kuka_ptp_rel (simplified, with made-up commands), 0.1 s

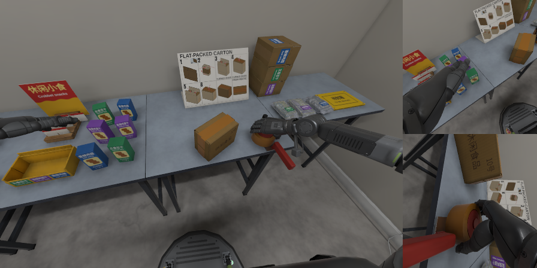R joints 72 71 -90 94 90 -25 -56, 530 -371 839, 44 -23 -87, 44 90 -1, 96, tips 18 -7 124, 21 112 118, 4 108 125, -13 105 122, -29 104 103. L joints 90 98 -67 129 103 -69 37, 333 320 1074, -11 -35 -93, -99 7 10, 30, tips 55 -104 74, 27 -143 97, 4 -154 102, -18 -145 97, -40 -123 85. Torso joints 286. Base. Head -6 46. Camera 93 -9 1374, 66 -7 -75, -11 -99 0

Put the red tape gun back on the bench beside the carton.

R: PTP_REL {A1 3.46, A2 -1.12, A3 -1.29, A4 -1.01, A5 1.90, A6 -2.21, A7 -0.82}
R: GRIP(87.5)
R: SET_thumb({thumb_x -2.3, thumb_y -0.7, thumb_z -0.4})
L: PTP_REL {A1 0.08, A2 -0.07, A3 0.11, A4 -0.08, A5 0.08, A6 -0.15, A7 0.01}
L: GRIP(29.2)
